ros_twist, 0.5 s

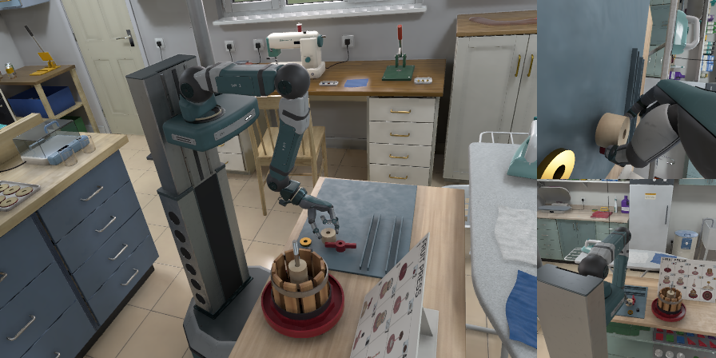R 482 38 828, 55 -44 -70, 63 78 0, 26, tips 15 18 124, 15 74 125, 6 44 67. Base. Camera 1039 -834 1699, -57 63 -53, 79 59 -14

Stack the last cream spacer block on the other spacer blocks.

twist: {linear: {x: 0.061, y: -0.114, z: 0.188}, angular: {x: 0.00, y: 0.00, z: -0.26}}
gripper: {position: 0.011}
thumb: {thumb_x: 0.000, thumb_y: 0.000, thumb_z: 0.000}
index: {index_x: 0.000, index_y: 0.000, index_z: 0.000}
middle: {middle_x: 0.000, middle_y: 0.002, middle_z: -0.007}
cmd_vel: {linear: {x: 0.000, y: 0.000}, angular: {z: 0.000}}
